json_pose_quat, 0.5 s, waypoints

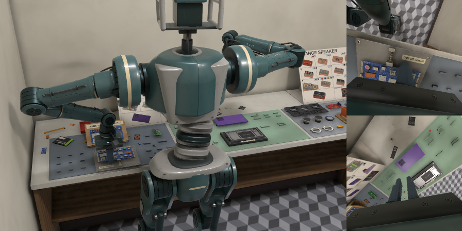R 401 -329 241, 1 1 -100, -49 -87 -1, 15. L 191 278 22, 0 0 -100, 0 100 0, 0. Base. Camera -1133 382 953, 84 -24 -48, -27 -96 1
{"right": {"position": [0.401, -0.329, 0.241], "rotation": [0.004, -0.967, 0.256, -0.003], "gripper": 0.015}, "left": {"position": [0.191, 0.278, 0.022], "rotation": [0.000, -0.001, 1.000, -0.001], "gripper": 0.000}, "base": [0.000, 0.000, 0.000]}

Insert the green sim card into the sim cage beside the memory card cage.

{"right": {"position": [0.401, -0.328, 0.241]}, "left": {"position": [0.192, 0.279, 0.027], "rotation": [-0.036, -0.001, 0.999, 0.000]}}
